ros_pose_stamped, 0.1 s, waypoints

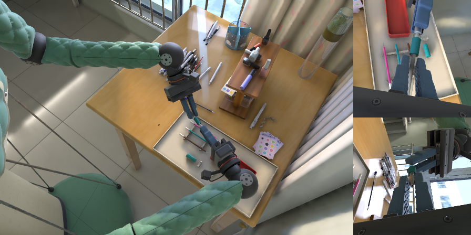R 623 7 903, -25 97 -2, -12 -1 99, 10. L 605 78 904, 18 -68 -71, -97 -26 0, 11. Base. Camera 417 -333 1682, 15 46 -87, 96 -28 2
right_pose: {position: {x: 0.6232, y: 0.0068, z: 0.9032}, orientation: {x: 0.134, y: -0.703, z: -0.697, w: 0.048}}
right_gripper: {position: 0.0104}
left_pose: {position: {x: 0.6052, y: 0.0778, z: 0.9043}, orientation: {x: 0.732, y: -0.564, z: 0.303, w: 0.232}}
left_gripper: {position: 0.0107}
base: {forward: 0.0000, left: 0.0000, turn_left: 0.000}

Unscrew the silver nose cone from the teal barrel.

right_pose: {position: {x: 0.6236, y: 0.0072, z: 0.9038}, orientation: {x: 0.293, y: -0.650, z: -0.691, w: -0.116}}
right_gripper: {position: 0.0005}
left_pose: {position: {x: 0.6049, y: 0.0775, z: 0.9040}, orientation: {x: 0.732, y: -0.564, z: 0.303, w: 0.234}}
left_gripper: {position: 0.0000}
base: {forward: -0.0001, left: 0.0002, turn_left: 0.000}
